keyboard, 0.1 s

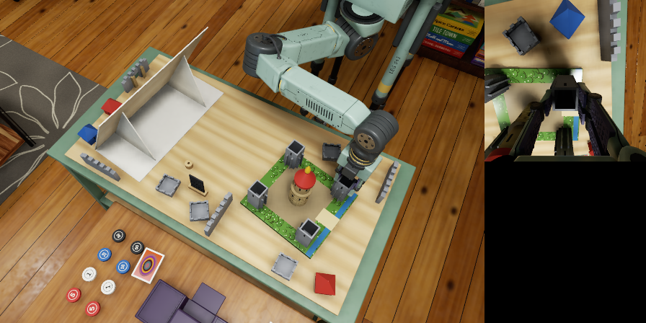R 279 873 412, 0 100 0, 76 0 -65, 39. Base. Camera 985, 0 88 48, 100 0 0

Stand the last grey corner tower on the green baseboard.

> f2 x11
